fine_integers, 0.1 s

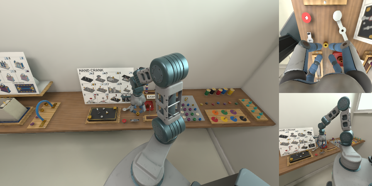R 372 -225 78, 0 0 -100, 6 -100 0, 37, tips 0 -28 157, 28 0 158, 0 28 157, -28 0 157. Base. Head -43 45. Camera -1 107 742, 52 -48 -71, -68 -73 0
37223,-22484,7789,-31388,-908,0,3717,0,-2808,15706,2792,0,15769,0,2809,15733,-2782,0,15702,0,0,0,-7527,7846

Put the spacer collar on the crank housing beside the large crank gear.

37229,-22487,7240,-31390,-904,-3,3732,0,-2776,15667,2784,0,15773,0,2889,15713,-2815,0,15670,-1,-1,-3,-7531,7846
